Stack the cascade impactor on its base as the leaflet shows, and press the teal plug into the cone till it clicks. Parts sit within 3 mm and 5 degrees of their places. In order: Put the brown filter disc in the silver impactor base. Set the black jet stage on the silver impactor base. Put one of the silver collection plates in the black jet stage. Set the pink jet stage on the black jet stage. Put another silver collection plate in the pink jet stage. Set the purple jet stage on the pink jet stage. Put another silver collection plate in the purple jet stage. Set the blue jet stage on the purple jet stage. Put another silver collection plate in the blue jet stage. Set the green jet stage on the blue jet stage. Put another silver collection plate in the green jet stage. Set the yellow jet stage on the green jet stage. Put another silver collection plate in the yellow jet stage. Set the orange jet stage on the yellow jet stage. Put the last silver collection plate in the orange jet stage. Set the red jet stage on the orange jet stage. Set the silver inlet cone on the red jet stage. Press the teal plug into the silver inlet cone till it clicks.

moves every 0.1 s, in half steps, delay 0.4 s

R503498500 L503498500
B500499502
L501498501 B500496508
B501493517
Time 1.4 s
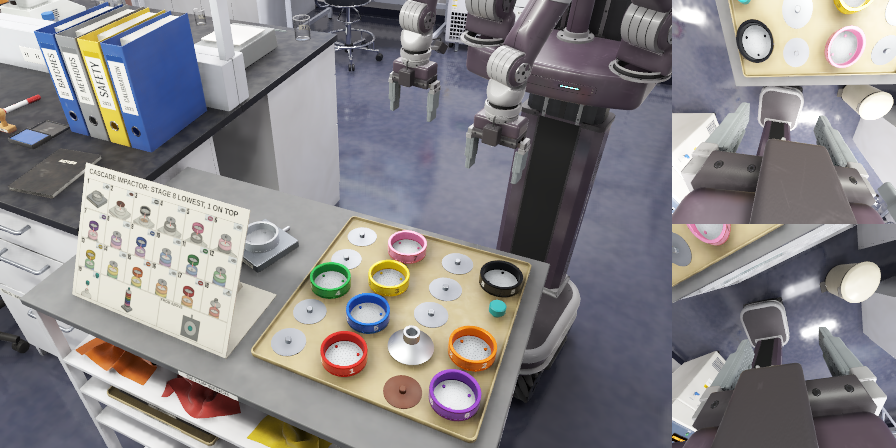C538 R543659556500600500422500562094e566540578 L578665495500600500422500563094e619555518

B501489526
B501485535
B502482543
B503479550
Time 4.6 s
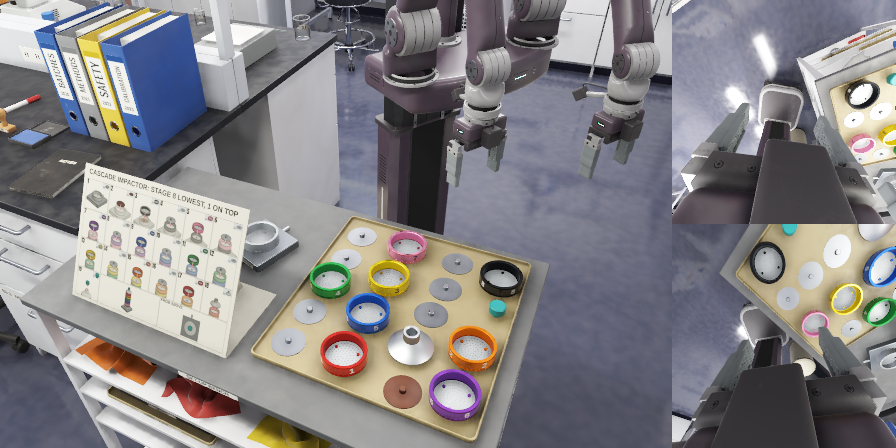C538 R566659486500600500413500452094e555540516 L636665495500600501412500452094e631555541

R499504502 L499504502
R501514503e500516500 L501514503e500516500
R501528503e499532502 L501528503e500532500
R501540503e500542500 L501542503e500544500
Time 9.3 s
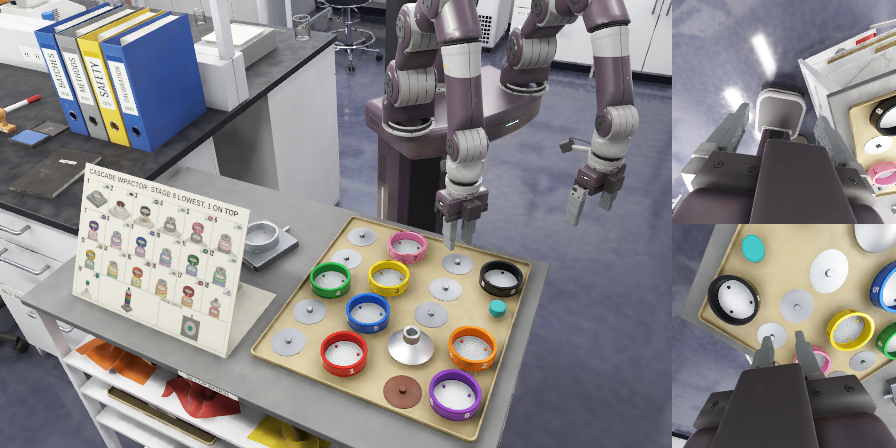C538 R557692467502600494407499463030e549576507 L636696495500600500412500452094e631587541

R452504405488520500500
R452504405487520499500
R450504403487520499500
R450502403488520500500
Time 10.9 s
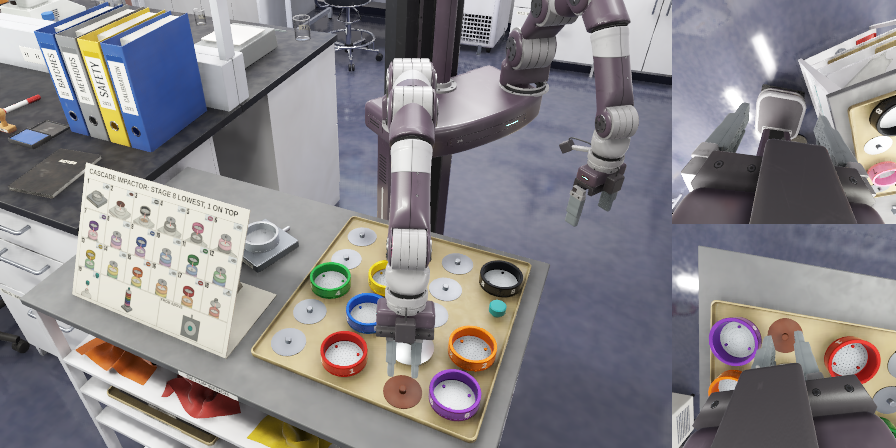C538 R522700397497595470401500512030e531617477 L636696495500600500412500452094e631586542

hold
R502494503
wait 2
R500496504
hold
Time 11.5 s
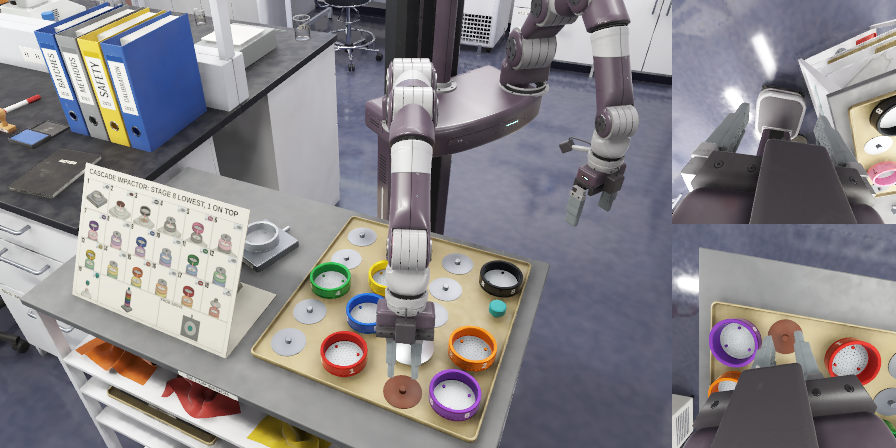C538 R522700397496595469401500512030e531617477 L636696495500600501412500452094e631586541

R500500504
R502516503
R503532505
R503544505
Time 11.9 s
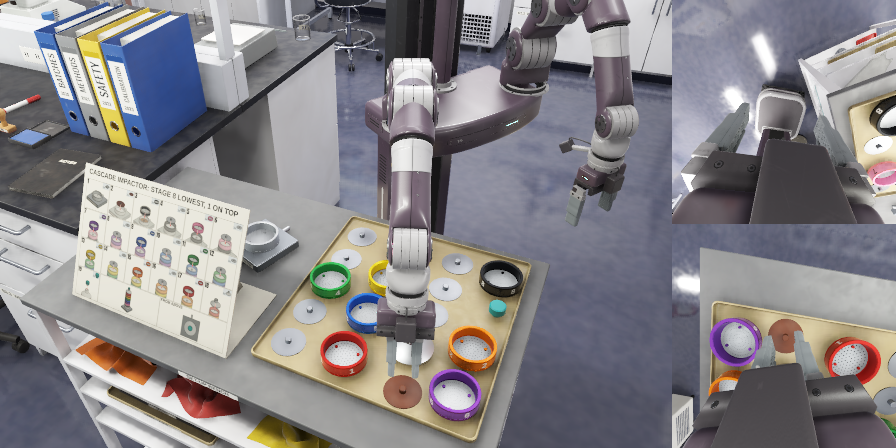C538 R522700397496595469401500512030e532617477 L636696495500600501412500452094e631586541

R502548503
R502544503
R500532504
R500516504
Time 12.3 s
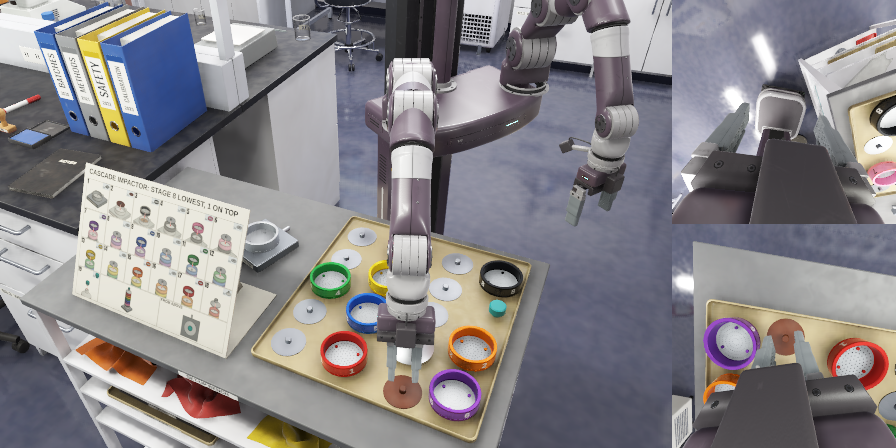C538 R522705397496595469401500512030e532619477 L636696495500600501412500452094e631586541

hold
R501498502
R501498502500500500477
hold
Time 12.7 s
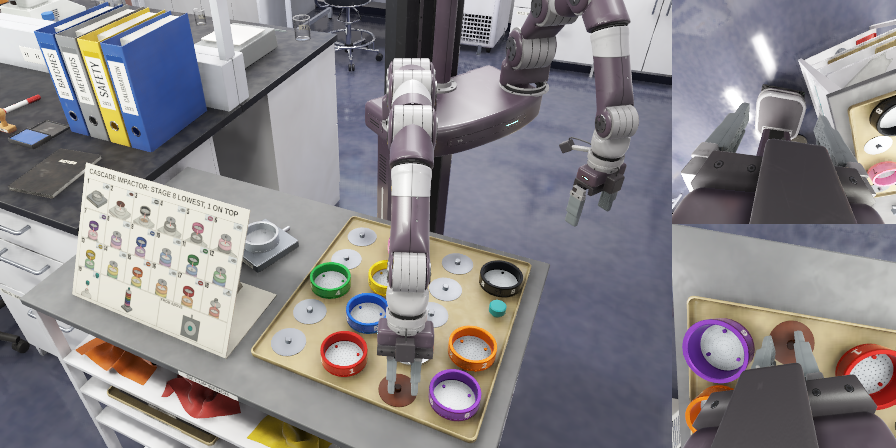C538 R522714397496595469401500512030e532626476 L636696495500600500412500452094e631586541

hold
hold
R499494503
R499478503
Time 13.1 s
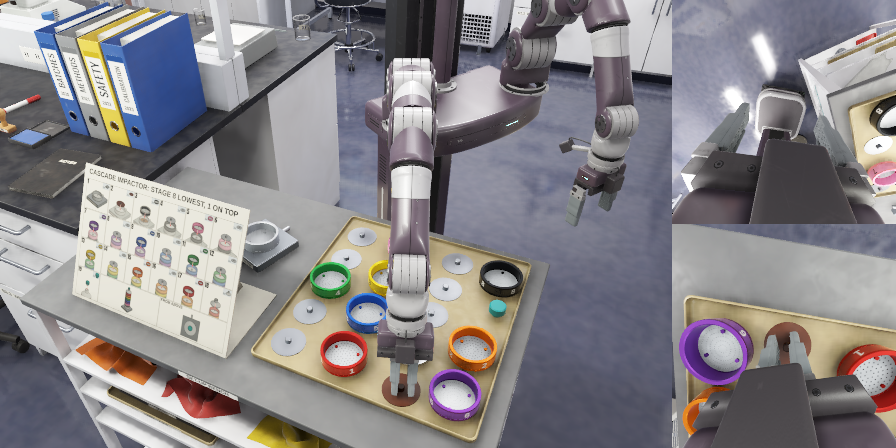C538 R522714397496595469401500512012e532626475 L636696495500600501412500452094e631586541

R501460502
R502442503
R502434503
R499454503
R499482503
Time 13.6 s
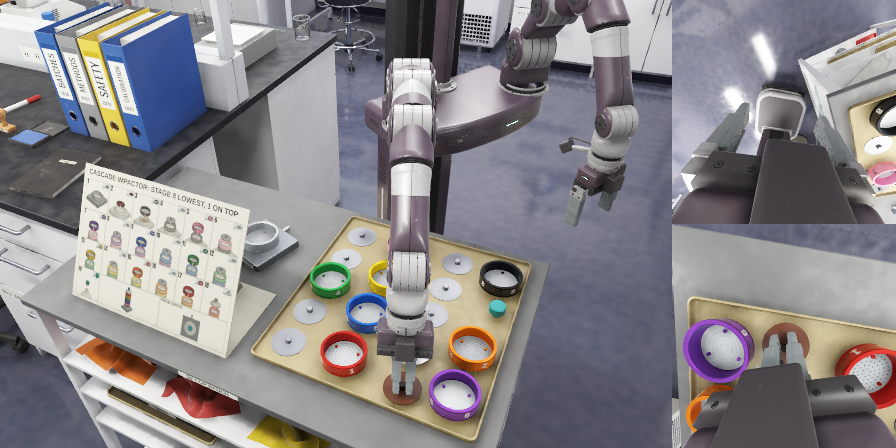C538 R522712397496595469401500512012e531625476 L636696495500600501412500452094e631587541

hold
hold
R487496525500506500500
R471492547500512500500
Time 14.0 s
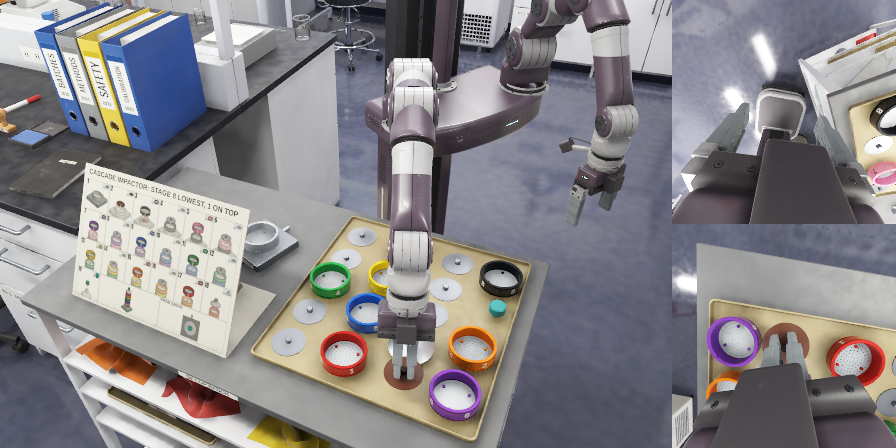C538 R522702397496595469401500512012e532617477 L636696495500600500412500452094e631586541

R454490569500516500500
R442490584500520500500
R436492593500522500500
R435492596503524501500
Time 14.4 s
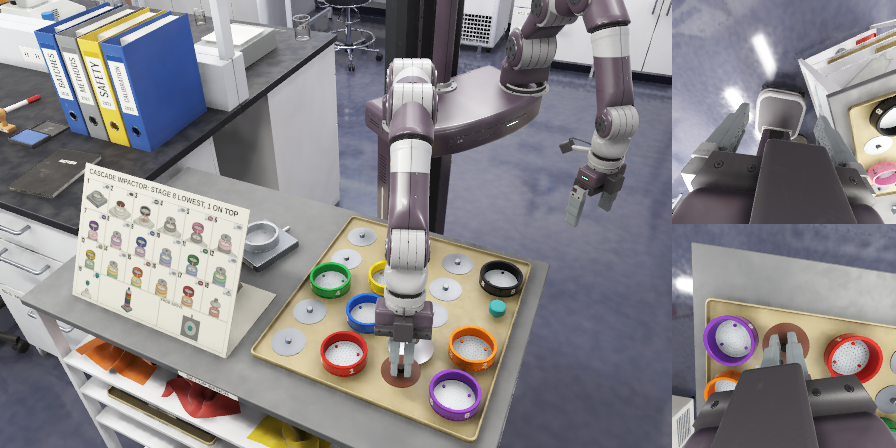C538 R520702400496595469401500515012e531616478 L636696495500600501412500452094e631587541

R435492596503524501500
R436492593502524499500
R436492593502524499500
R435492596503524501500
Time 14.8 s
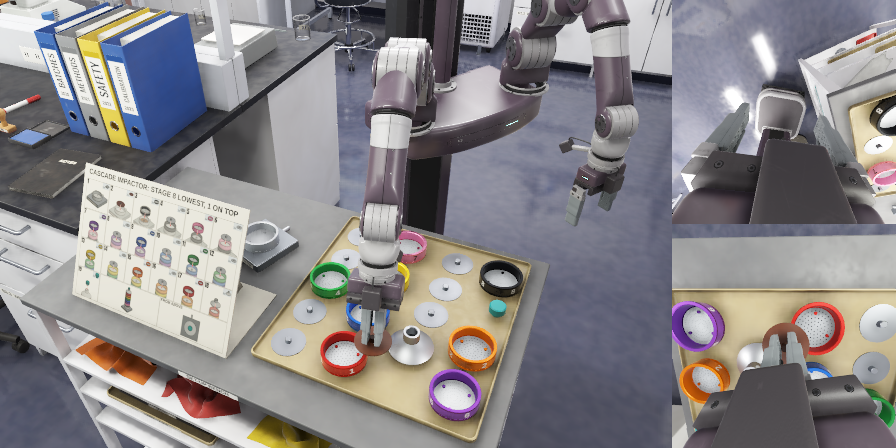C538 R507700417491595469404501529012e526602485 L636696495500600501412500452094e631587541

R435492596501524502500
R434492594501524502500
R434492594503524501500
R434492594502524499500
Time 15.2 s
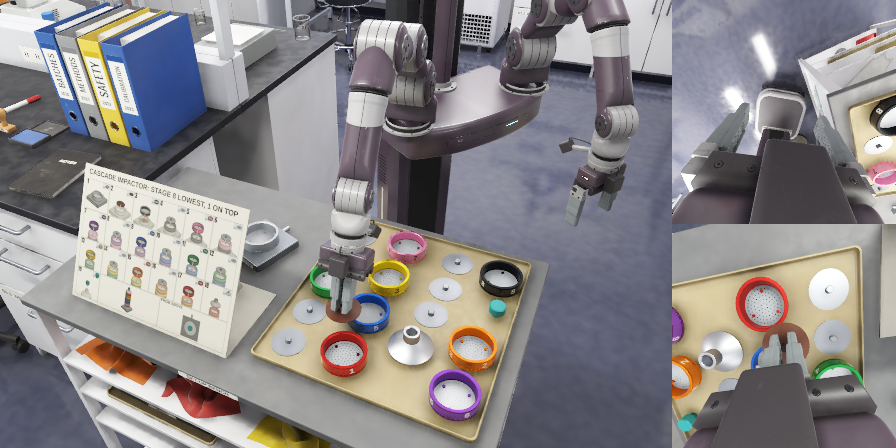C538 R493699437486595472411501546012e519593494 L636696495500600501412500452094e631587541

R433492592500524500500
R431492593501524502500
R432492595503524501500
R432490595503526501500
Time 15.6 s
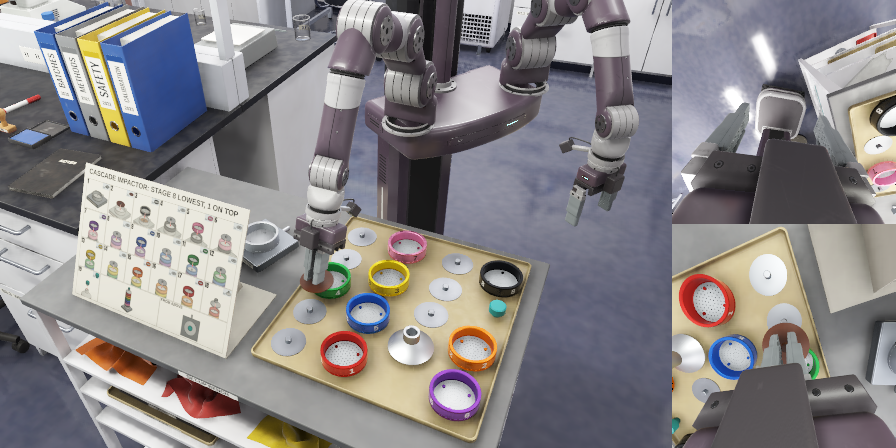C538 R479698457481595475420500560012e512587504 L636696495500600501412500452094e631587541

R431490593500526500500
R431492596500524500500
R431496593501524502500
R435502588501522502500
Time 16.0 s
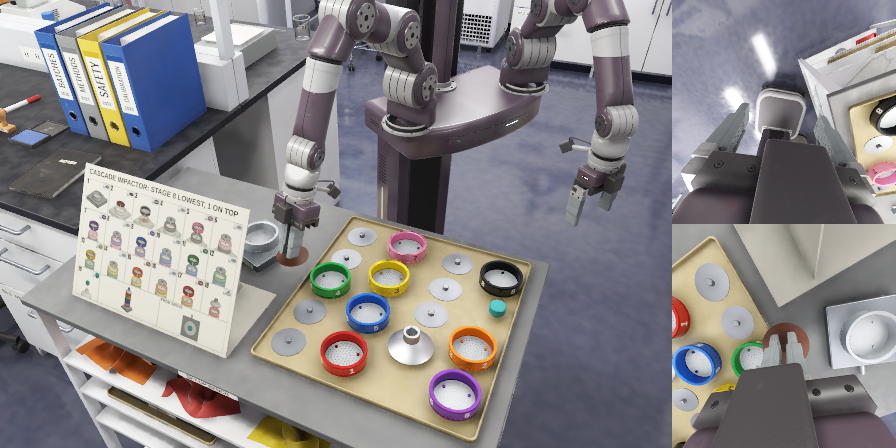C538 R466697476478595479432500573012e504584513 L636696495500600501412500452094e631587541

R451512569503516501500
R469520544501510502500
R485516521
R496504509500502500500
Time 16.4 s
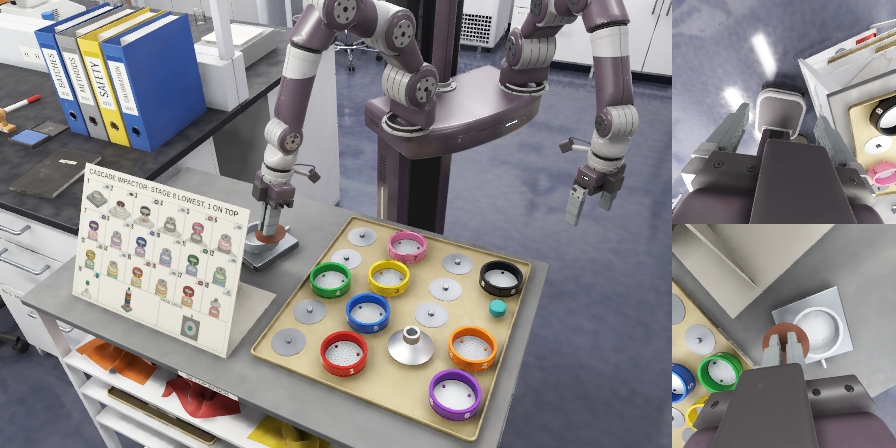C538 R452697495474595483446501584012e497582523 L636696495500600501412500452094e631587541

hold
hold
hold
hold
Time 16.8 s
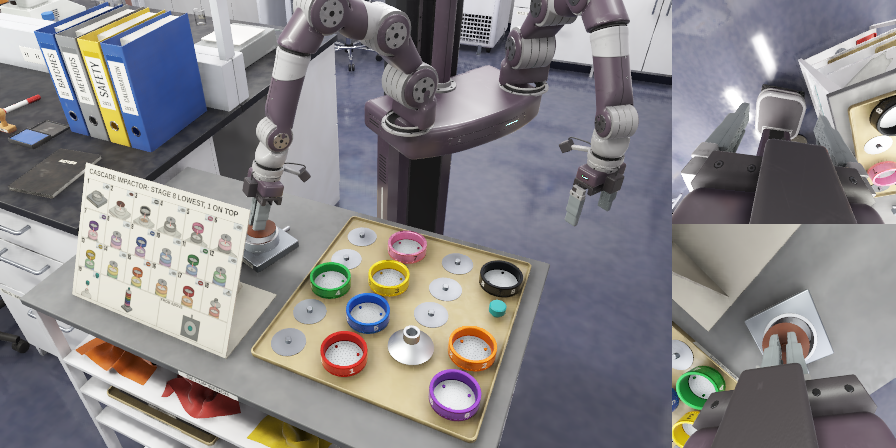C538 R446700503473595485452500588012e492585527 L636696495500600501412500452094e631587541

hold
R500500500
hold
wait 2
R498514504
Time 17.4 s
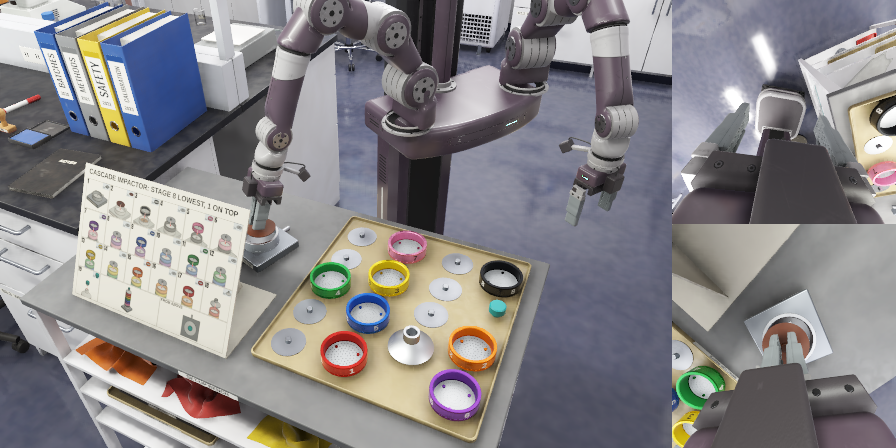C538 R446700503473595485452500588012e492585527 L636696495500600501412500452094e631587541

R495528508
R495534508
R499530506
R502520503
R502504503500500500514
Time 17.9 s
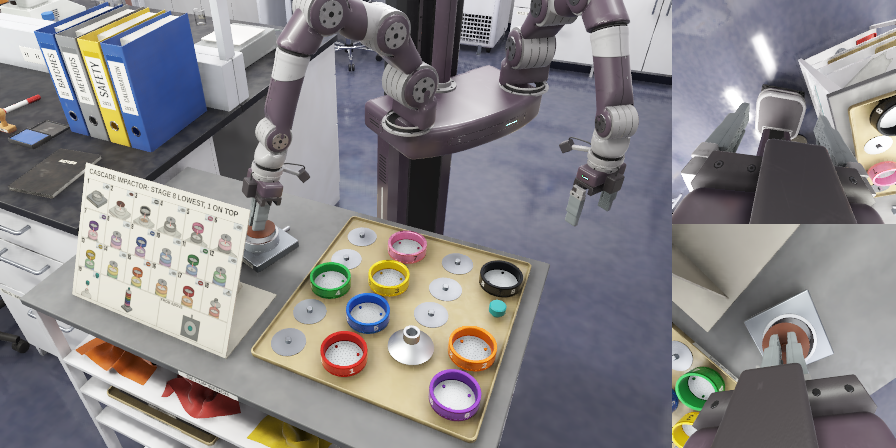C538 R446701503473595485452500588012e491586527 L636696495500600500412500452094e631587541

R502498503
hold
hold
hold
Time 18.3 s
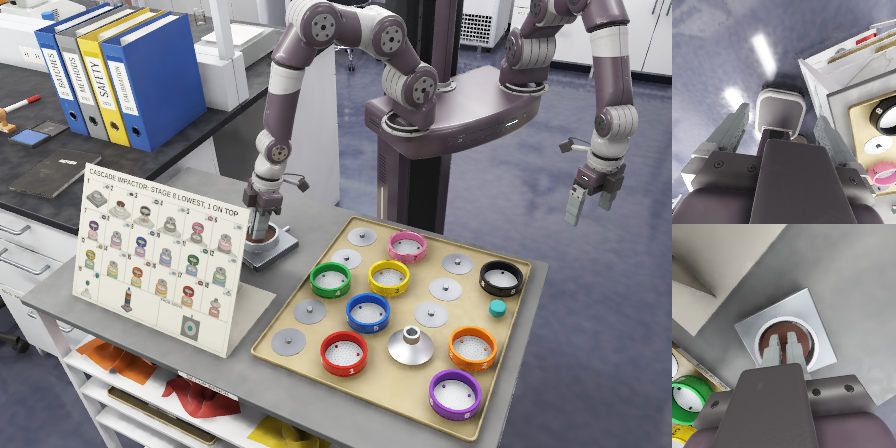C538 R445708503473595486452499588012e488591526 L636696495500600500412500452094e631587541

hold
R501474502
R506452501e532470513 Le500498500
R533442493502490499500e549458509
R567448483502480499540e556454502
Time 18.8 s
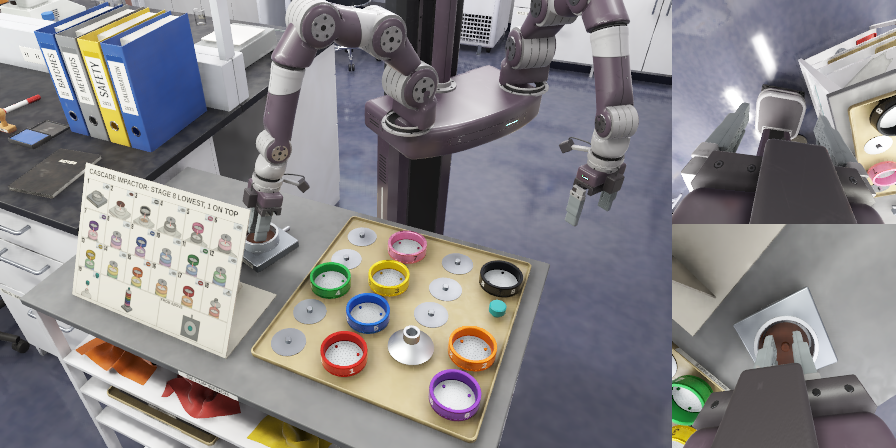C538 R445708504473595486452499588026e487591526 L636696495500600501412500452094e631587541

R591466475502474499540e557460492
R603488472502472499540e554474487
R609500471503470498530e558488487 Le498500501
R610500468501470497500e562494489 Le500498500
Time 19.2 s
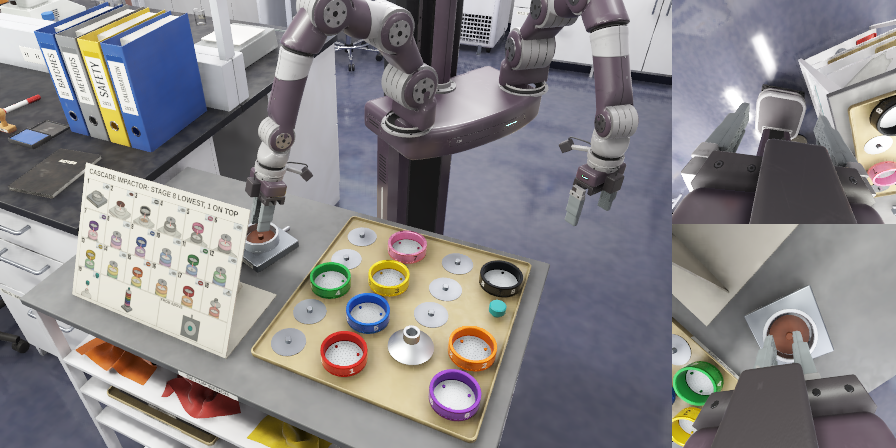C538 R448700503473595485450499586026e493585528 L636696495500600500412500452094e631587541

R612500467501470497500
R613500466501470497500
R613502466502468499500
R613502466502468499500
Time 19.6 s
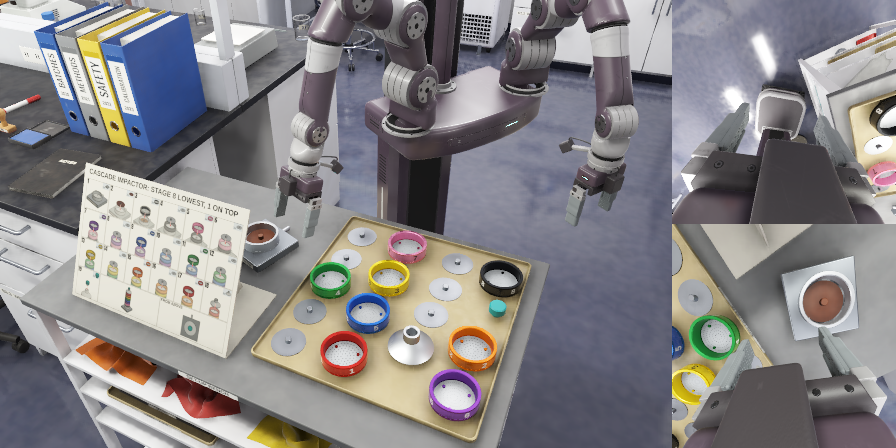C538 R471697497477596481431498573094e505579526 L636696495500600501412500452094e631587541

R613500466502468496500
R613498469502470496500
R613498469501470497500
R613500469501468497500
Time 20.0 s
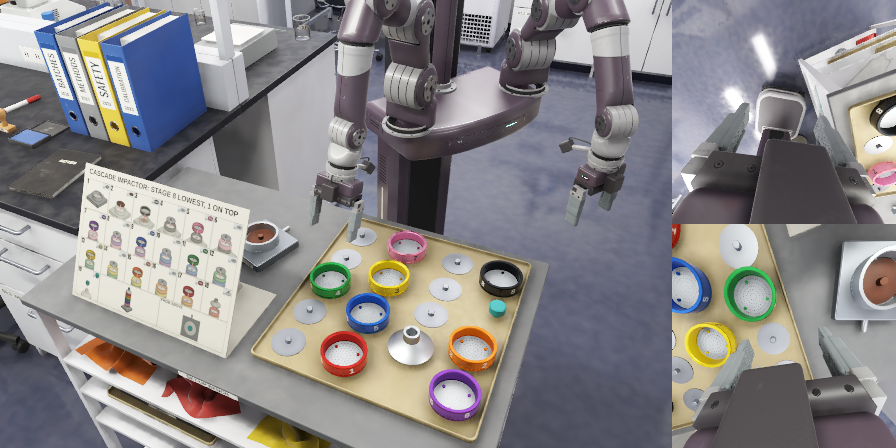C538 R494698490482596478417497556094e516577522 L636696495500600500412500452094e631586541

R611500470500468496500
R608500469500468496500
R608498469501468497500
R609498471501468497500
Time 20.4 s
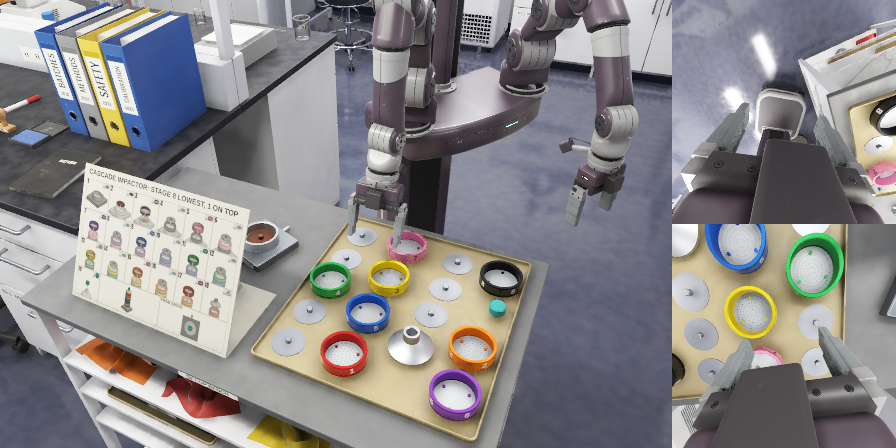C538 R517698483488596477407497536094e528576515 L636696495500600501412500452094e631586541

R611500470501470497500
R609500471501470497500
R608498469501468497500
R604498470501470497500
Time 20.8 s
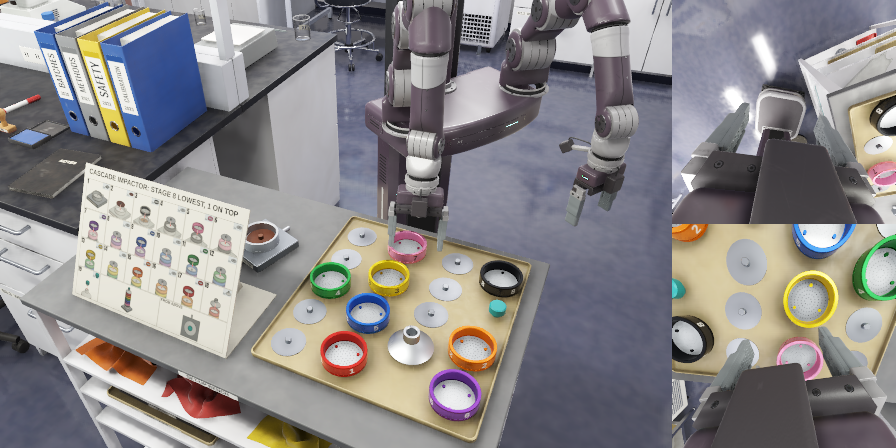C538 R540699477494597476401498514094e541577509 L636696495500600500412500452094e631586541

R583500478501476497500
R560502486501482497500
R546502487502486499500
R543502489503488501500e525510491 Le501504502
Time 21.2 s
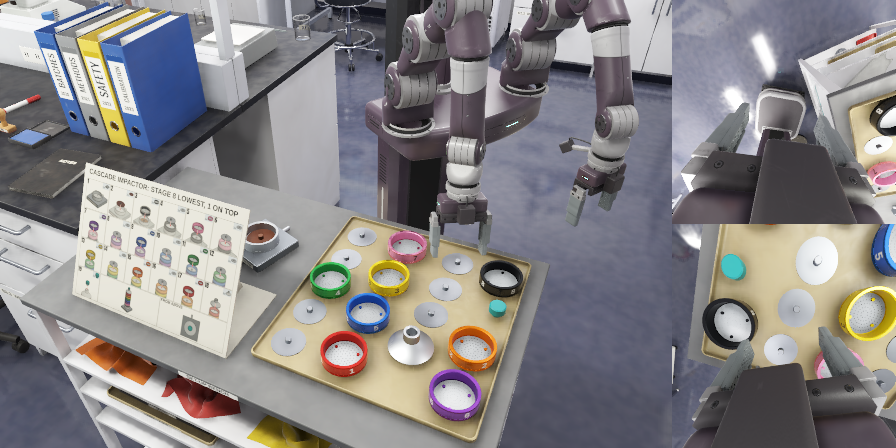C538 R563700471500597476400498492094e555578505 L636696495500600500412500452094e631586541

R541508490503490501500
R540518496502488499500
R527516494501492497500
R511512498
